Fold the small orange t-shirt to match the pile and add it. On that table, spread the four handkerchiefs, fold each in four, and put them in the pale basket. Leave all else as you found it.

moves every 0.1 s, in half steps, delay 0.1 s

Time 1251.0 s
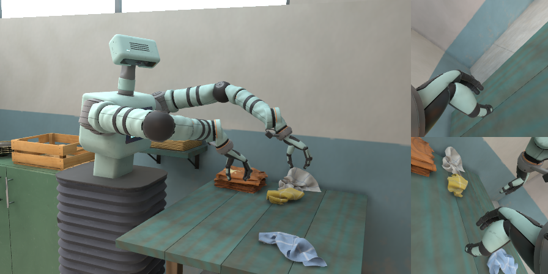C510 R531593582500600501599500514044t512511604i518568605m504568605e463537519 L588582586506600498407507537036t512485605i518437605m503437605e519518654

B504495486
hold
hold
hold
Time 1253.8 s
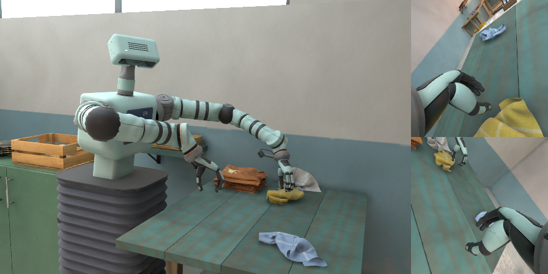C510 R505593553500600500600500501039t513513604i518566605m504566605e433534498 L584613624500600499464500593026t512480605i518442605m503441605e525545692

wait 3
R498498499 L496496499
R499498497
L496496499
hold
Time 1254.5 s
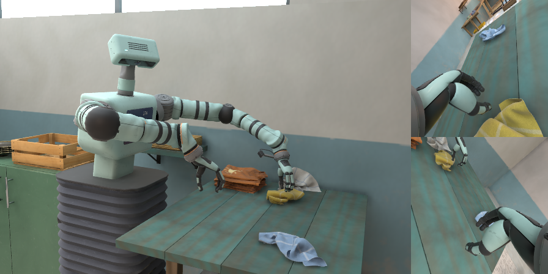C510 R506593552500600500600500501039t513513604i518566605m504566605e433534498 L583613624500600500464500593026t512480605i518442605m503441605e525545692

hold
hold
L496504499500494500500
L496512494502488501500
L497518492502482501500
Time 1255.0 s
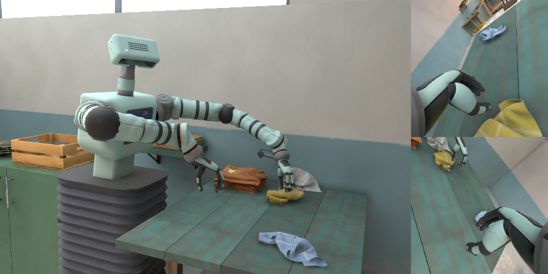C510 R506593552500600500600500501039t513513604i518566605m504566605e433534498 L583614624499600500461500592026t512480605i518442605m503441605e525545692

L495524490502476501500
L495526492502474501500
L497522492502474501500
L498520495502474501500
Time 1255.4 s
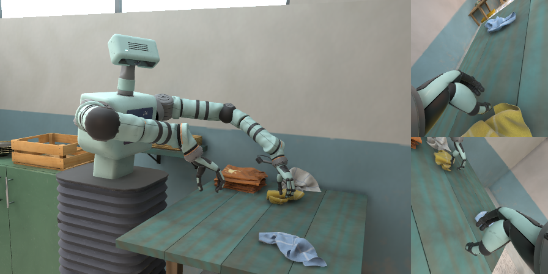C510 R506593552500600500600500501039t513513604i518566605m504566605e433534498 L583620622498600501445498584026t512480605i518442605m503441605e526543688

L497518497503478499500
L496516499503488499500
L496514500502496501500
L497512503
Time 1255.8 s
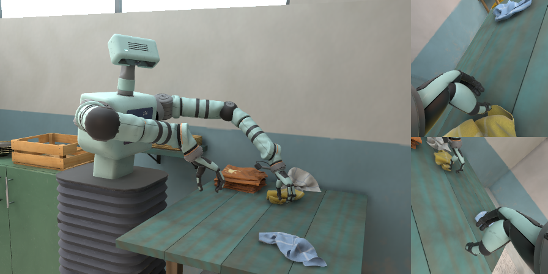C510 R506593552500600500600500501039t513513604i518566605m504566605e433534498 L583624621498600502435497576026t512480605i518442605m503441605e526542684

L497510503
L497510503
L497508503
L497504503
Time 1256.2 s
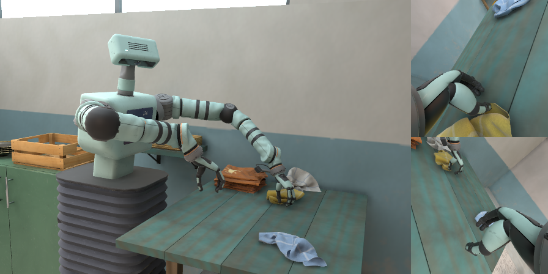C510 R506593552500600500600500501039t513513604i518566605m504566605e433534498 L583628621498600503435496576026t512480605i518442605m503441605e526544684

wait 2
L497498501
hold
L495498502t501493500i500505500m500505500
L494498504
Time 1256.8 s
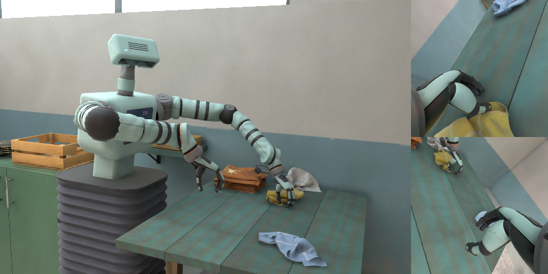C510 R506593552500600500600500501039t513513604i518566605m504566605e433534498 L583628622498600503435497576024t512479605i518442605m503442605e526544684

L493498506t500493500i500505500m500505500
L493498506t500494500i500505500m500505500
L494498504t500495500i500505500m500505500
L494498504t500494500i500506500m500505500
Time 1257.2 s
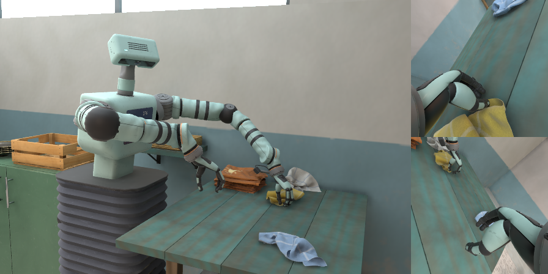C510 R505593552500600500600500501039t513513604i518566605m504566605e433534498 L582628623498600503435497576010t513470605i518448606m503449606e526544685

L493498506t500494500i500506500m500506500
L493498506t500494500i500506500m500506500
L494500504t500493500i500507500m500506500
L494500504t500493499i500507499m500506500
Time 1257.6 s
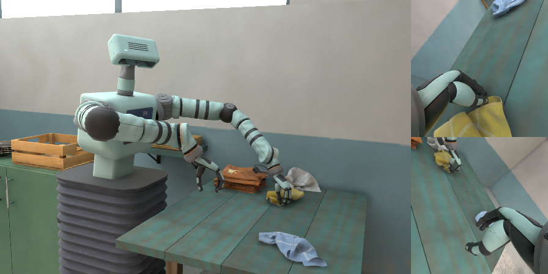C510 R505593552500600500600500501039t513513604i518566605m504566605e433534498 L581628624498600503435497576000t513465606i518455606m503456606e526543686

L494500504i500507499m500506500
Lt501488496i499507497m500503498
Lt503474488i497516492m501507495
Lt506462478i496524487m501511492
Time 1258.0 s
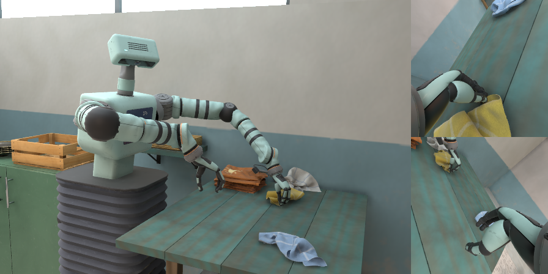C510 R506593552500600500600500501039t513513604i518566605m504566605e433534498 L581628624498600503435496576000t512460605i519457605m504460605e526543686

L497498501t507461474i496526484m501512492
Lt507464476i496524486
Li496523486
hold
Lm501511493
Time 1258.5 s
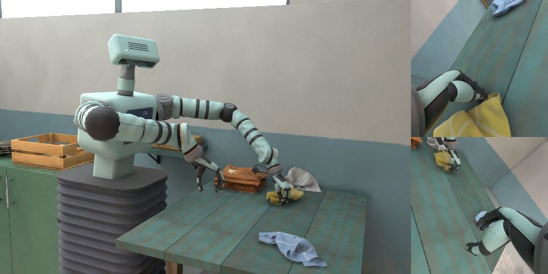C510 R506593552500600500600500501039t513513604i518566605m504566605e433534498 L581628624498600503435496576000t512454602i518460605m504461604e526543686

hold
L498494499
L499492497498500499500
L498486495497500497500e500492494
L496480494e500484494
R497498501 L496476494499500497500e501486498
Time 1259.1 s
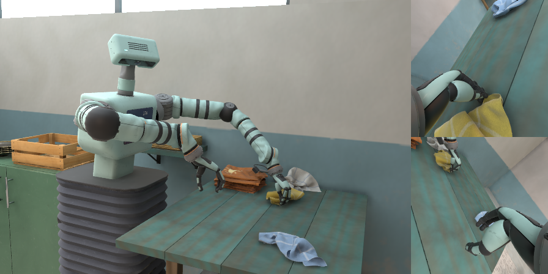C510 R506593552500600500600500501039t513513604i518566605m504566605e433534498 L581627623499600501435498576000t512454602i518460605m504461604e526540686

L494474493496500499500e500486500
L492472493498498499500e499476497
L492468493498494499500t500508502i500499501m500498502
L488466493500494500500t500509501
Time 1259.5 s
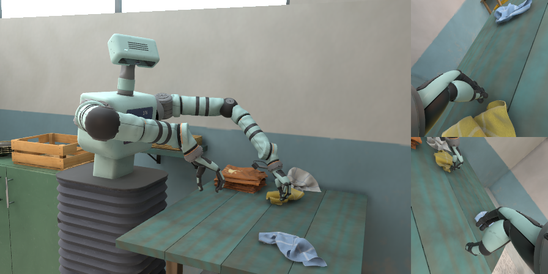C510 R506593552500600500600500501039t513513604i518566605m504566605e433534498 L580622621500600500434500575000t512454602i519459605m504461604e526535685

L487460490500494500500t499508500i501499500m499498501
L483458489500494500500t499502499i500503499m499499500
L481454488500494500500t499501499m499499500
L484460492502494501500t499502500i500502500
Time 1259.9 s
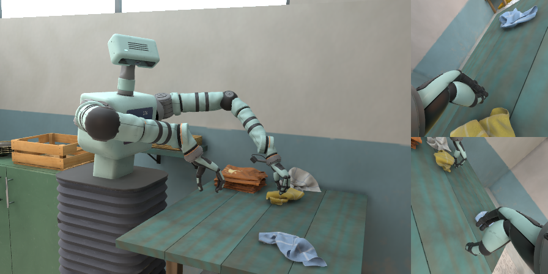C510 R506593552500600500600500501039t513513604i518566605m504566605e433534498 L578613619500600499430501571000t512458602i520458605m503461604e526526685

L485470494t499502500
L491482496500498500500t498503500i501500500m500498501
hold
L497496501t498502500
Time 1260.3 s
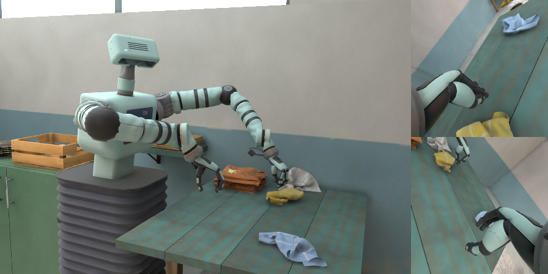C510 R506593552500600500600500501039t513513604i518566605m504566605e433534498 L576608618500600500428500569000t512459601i520460605m503461604e525523685

hold
hold
L502496507500494500500t497507501i501496501m499494502
L509496514500488500500t497519502i502485503m498484503
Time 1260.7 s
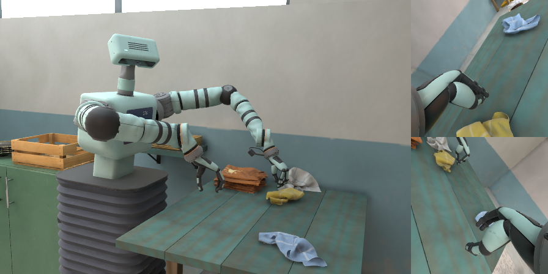C510 R506593552500600500600500501039t513513604i518566605m504566605e433534498 L576608618500600500428500569000t512459601i521460605m503461604e525522685

L519494522500482500500t497528502i501476504m498475503
L527494530501474503500t499524501i500477502m500480500
L528494532501470503500t501514500i499483500m501488499
L528494532501470503500i499492498m502495499e500496489
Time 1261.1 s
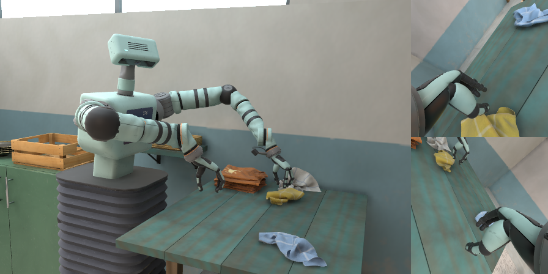C510 R506593552500600500600500501039t513513604i518566605m504566605e433534498 L582607623498600500417499556034t509485603i521439609m502437606e525522686

L526494532502470501500t501502501i499495498
L527494530502470501500t501500501i498498498
L527496530502470501500i499500498
L525496529502470501500t501499501i499501499
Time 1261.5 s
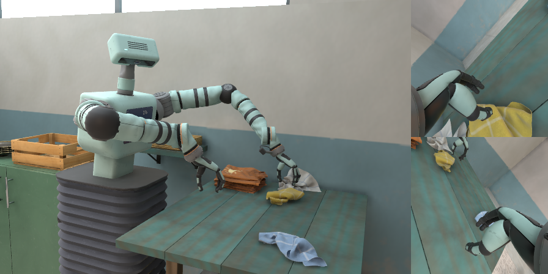C510 R506593552500600500600500501039t513513604i518566605m504566605e433534498 L588607630497600500406497535042t511488603i519434607m503434606e525522684

L523496528501470503500
L523498528501470503500e503520497
L523498528500472500500t501500500i499500499m500500499e507522494
L523500528500472500500e504518489
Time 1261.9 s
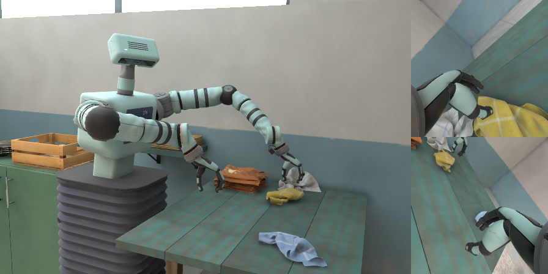C510 R506593552500600500600500501039t513513604i518566605m504566605e433534498 L594607637495600500401495513040t511487604i519435606m503434606e526524683

L524506527500474500500t501500500
L523514528501476498500
L520520525503476499500
L516524519500476500500
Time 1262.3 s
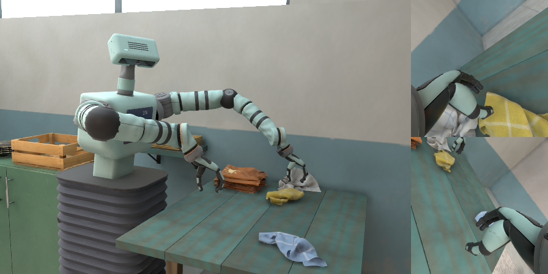C510 R506593552500600500600500501039t513513604i518566605m504566605e433534498 L600610643495600499400495493040t512487604i518435605m503434605e526529680

L508524512500482500500
L502520505501490498500
L497520501501496498500
L497520501
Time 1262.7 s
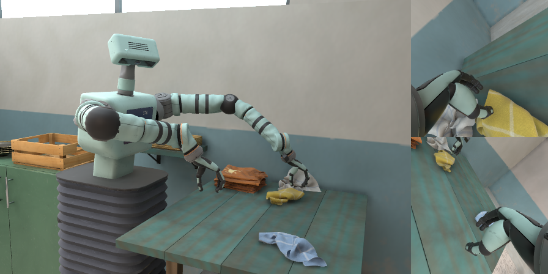C510 R506593552500600500600500501039t513513604i518566605m504566605e433534498 L602616645495600499402494481040t512487604i518435605m503434605e527534677

L496520500
L496522500
L497522501
L497522501
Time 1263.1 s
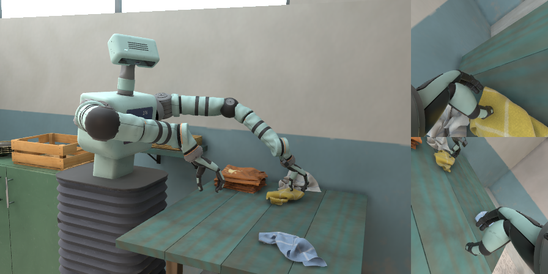C510 R506593552500600500600500501039t513513604i518566605m504566605e433534498 L602621645495600499402495481040t512487604i518435605m503434605e527538676

L496522500
L494522500
L496518500
L497512501
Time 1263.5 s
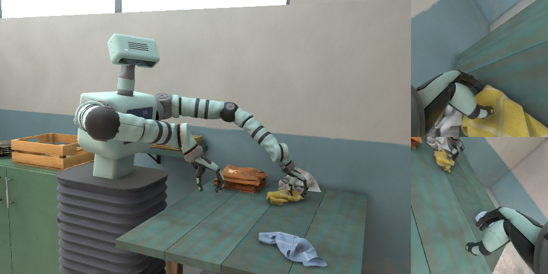C510 R506593552500600500600500501039t513513604i518566605m504566605e433534498 L602627645495600499402495481040t512487604i518435605m503434605e527542674

hold
hold
L496498500
hold
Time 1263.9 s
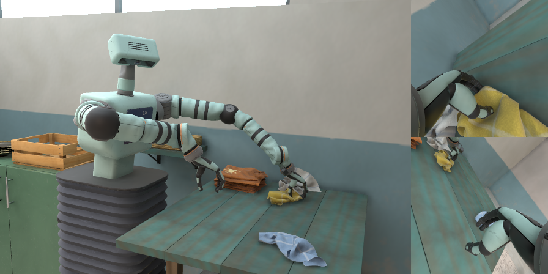C510 R506593552500600500600500501039t513513604i518566605m504566605e433534498 L602628644495600499402495481040t512487604i518435605m503434605e527543674

Lt500498500i500502500m500502500
Lt500495500i500505500m500505500
L496498500
L493498502t500496500i500504500m500504500
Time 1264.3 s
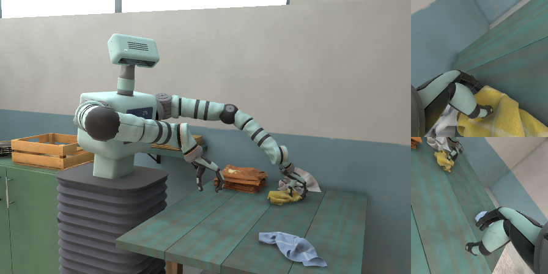C510 R506593552500600500600500501039t513513604i518566605m504566605e433534498 L602628644495600499402495481034t512484604i518438605m503438605e527543674

L493498502t500496500i500504500m500504500
L494498500i500504500m500504500
L492498499t500496500i500504500m500504500
Lt500496500i500504500m500504500
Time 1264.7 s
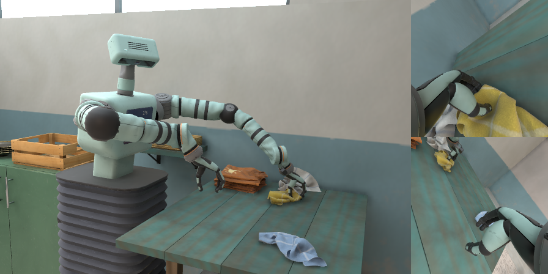C510 R506593552500600500600500501039t513513604i518566605m504566605e433534498 L601628644495600499402495481026t512481604i518443605m503443605e527542675

L493498502t501496500i500504500m500504500
Lt500496500i500504500m500504500
L494500500t500496500i500504500m500504500
L494500500t500496500i500504500m500504500
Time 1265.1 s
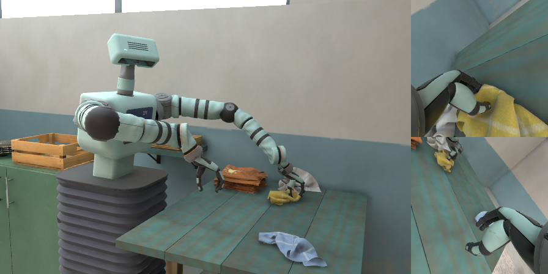C510 R505593552500600500600500501039t513513604i518566605m504566605e433534498 L600628644495600499402495481017t512477604i518447605m503448605e527542675

L493500502t500496500i500504500m500505500
Lt500496500i500505500m500505500
L496500500t500496500i500505500m500505500
L496500500t500495500i500505500m500505500
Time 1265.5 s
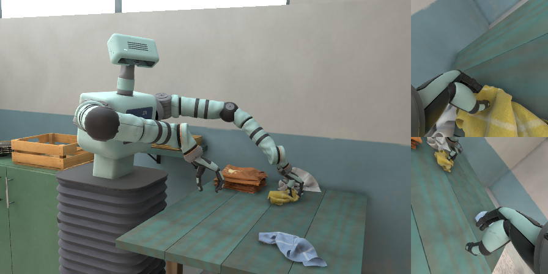C510 R505593552500600500600500501039t513513604i518566605m504566605e433534498 L599628644495600499402495481008t512474605i518452605m503453605e527541675

Lt500495500i500505500m500505500
Lt501494500i500506500m500505500
Lt501493500i500506499m500506500
Lt501496499i500503499m500502499
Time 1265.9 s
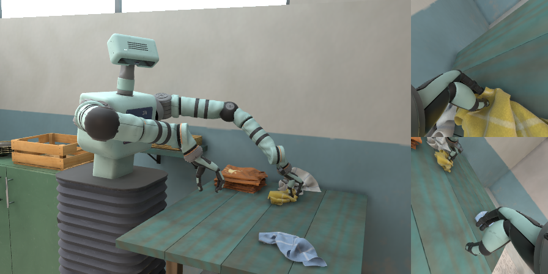C510 R505593552500600500600500501039t513513604i518566605m504566605e433534498 L599628644495600499402495481001t512471606i518457606m503458606e527541675

Lt502482493i499511495m501507496
Lt504467484i497521489m502512493
Lt507458475i495526484m502515491
hold
hold
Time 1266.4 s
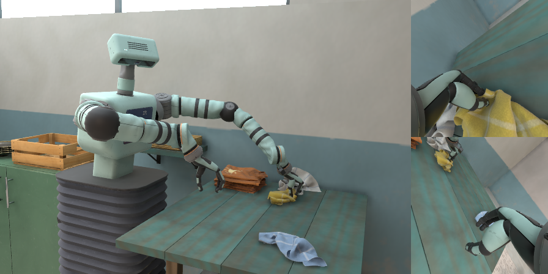C510 R505593552500600500600500501039t513513604i518566605m504566605e433534498 L599628644495600499402495481000t512470605i518459605m503460606e527541675

L497500503
L497496503
L497488503501502498500m502515491
L496478500501504498500
L494470500501506498500
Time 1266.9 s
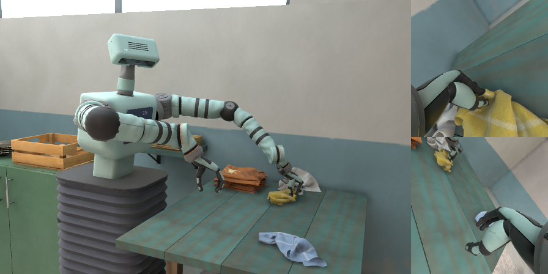C510 R506593552500600500600500501039t513513604i518566605m504566605e433534498 L599627644496600499402496482000t512470605i518459605m503460606e527538676

L494464498500506496500t507458475
L492464499500504496500
L491464496501504498500
L493462497501506498500i495527483m502516490e499484519
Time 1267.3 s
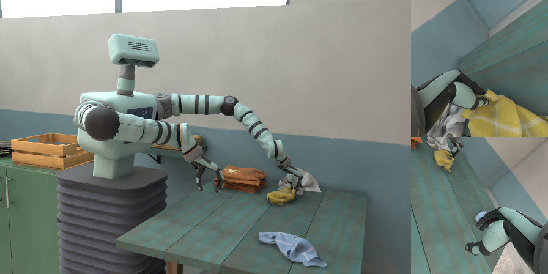C510 R505593552500600500600500501039t513513604i518566605m504566605e433534498 L598619643498600499401498486000t511470605i518459605m503460606e527532679

L493460495499508497500
L491458496501508498500t508459475
L485454494501510498500
L478452491500512500500
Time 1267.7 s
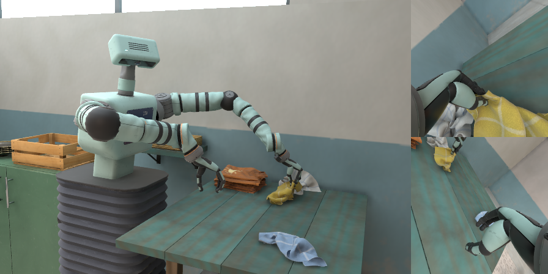C510 R506593552500600500600500501039t513513604i518566605m504566605e433534498 L596611642500600500400500492000t510469605i518460605m503460606e526526684

L471446487500512500500
L468446483500514500500
L463446479500514500500
L459444478499514502500
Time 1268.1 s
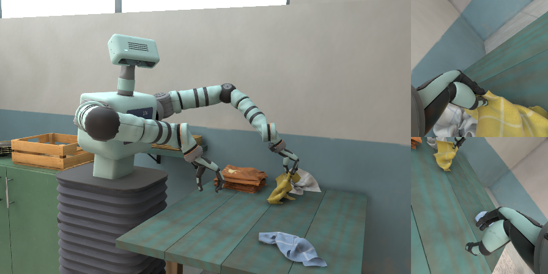C510 R506593552500600500600500501039t513513604i518566605m504566605e433534498 L590600639501600500400501502000t510469605i518460605m503460606e523518689

L457444477499514502500
L457448477500512500500
L458450475502512501500e489468500
L458452475501512503500e489470500
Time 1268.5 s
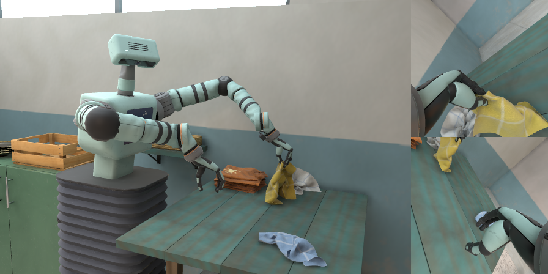C510 R506593552500600500600500501039t513513604i518566605m504566605e433534498 L581588633501600500401501512000t510469605i518460605m503460606e520510692

L460456476499512502500e489472502
L459456473499510502500e491476496
L459456473500510500500
L458458471500510500500
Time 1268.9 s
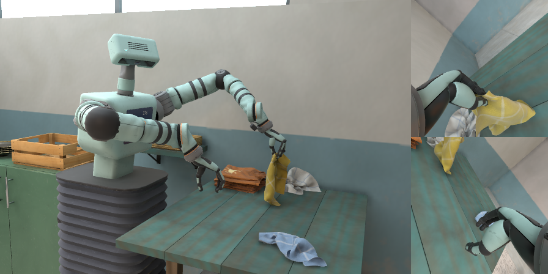C510 R506593552500600500600500501039t513513604i518566605m504566605e433534498 L573579627501600500402501521000t510469605i518460605m503460606e517504694

L457458468499510502500
L455460467499510502500
L455462467502510501500
L453462467502510501500
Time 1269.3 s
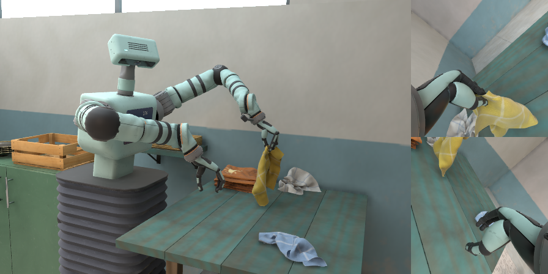C510 R506593552500600500600500501039t513513604i518566605m504566605e433534498 L563570620500600500404500528000t510469605i518460605m503460606e515499692

L452462464500510500500
L452464464500510500500
L452464464499510502500
L450466463499510502500e490476477
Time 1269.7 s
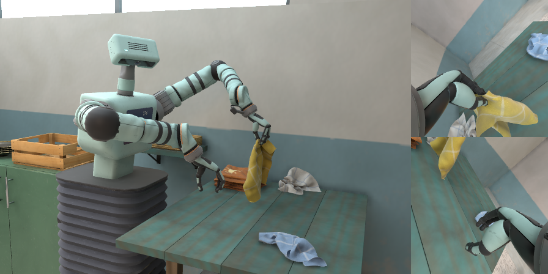C510 R506593552500600500600500501039t513513604i518566605m504566605e433534498 L553563612500600500407500536000t510469605i518460605m503460606e513494689

L460474470500508500500e490478477
L470482478500506500500
L483488489
hold
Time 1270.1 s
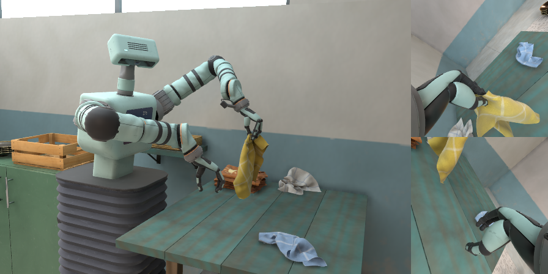C510 R505593552500600500600500501039t513513604i518566605m504566605e433534498 L545558605500600500409500541000t510469605i518460605m503460606e511490685

hold
hold
hold
hold
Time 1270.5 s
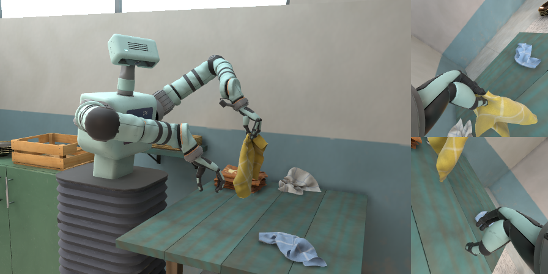C510 R506593552500600500600500501039t513513604i518566605m504566605e433534498 L545558605500600500409500541000t510469605i518460605m503460606e511490685

L499498502
hold
L499498504
hold
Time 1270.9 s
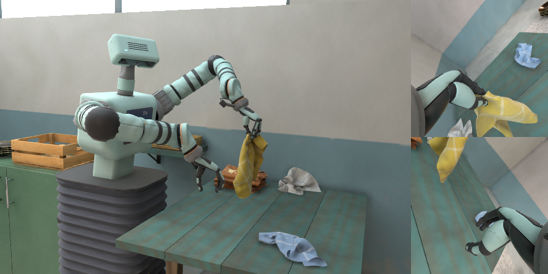C510 R506593552500600500600500501039t513513604i518566605m504566605e433534498 L545558605500600500409500541000t510469605i518460605m503460606e511490685

hold
hold
hold
hold
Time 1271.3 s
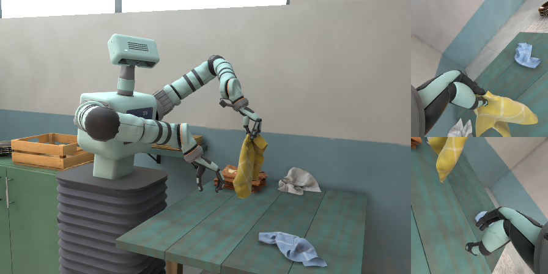C510 R506593552500600500600500501039t513513604i518566605m504566605e433534498 L545558606500600500409500541000t510469605i518460605m503460606e511490686

hold
hold
hold
hold
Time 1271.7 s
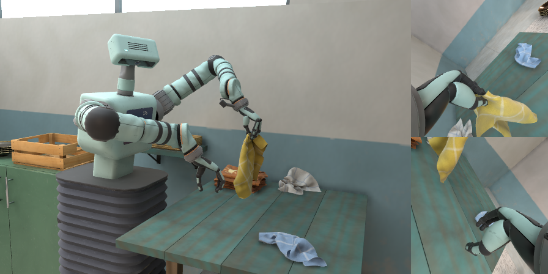C510 R506593552500600500600500501039t513513604i518566605m504566605e433534498 L545558606500600500409500541000t510469605i518460605m503460606e511490686

hold
hold
hold
hold
hold
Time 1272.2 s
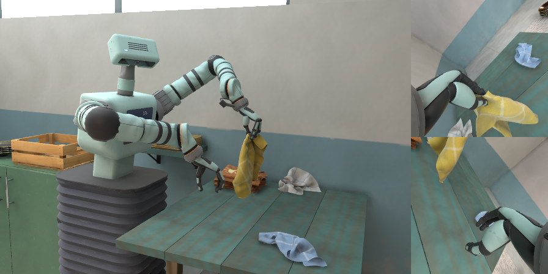C510 R506593552500600500600500501039t513513604i518566605m504566605e433534498 L545558606500600500409500541000t510469605i518460605m503460606e511490686

hold
hold
hold
hold
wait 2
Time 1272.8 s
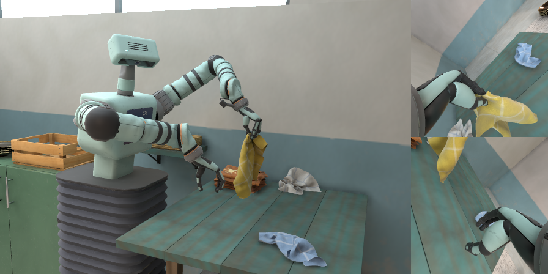C510 R506593552500600500600500501039t513513604i518566605m504566605e433534498 L545558606500600500409500541000t510469605i518460605m503460606e511490686

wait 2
R498500499500494500500 L491504490
R499502497500488500500 L482512476
R498506495500482500500 L474520462
R498508495500478500500 L470526456
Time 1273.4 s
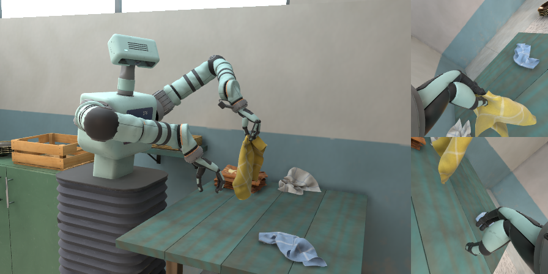C510 R506594552500600500600500508039t513513604i518566605m504566605e431534497 L543560602500600500409500541000t510469605i518460605m503460606e512490680

R500510496500476500500 L473530459
R501510498500476500500 L476530467
R500508500500476500500 L481530478
R501508503500476500500 L485532488
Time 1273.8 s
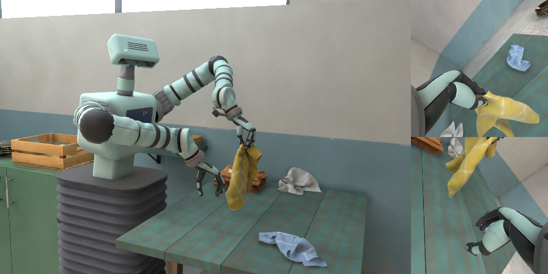C510 R506597550500600500597500526039t513513604i518566605m504566605e429535496 L538567593500600500409500541000t510469605i518460605m503460606e513492670

R503508503500478500500 L492532499i495525484
R504508506500478500500e509498504 L499532508
R506508511500478500500 L502536516
R509508516500478500500 L505536521
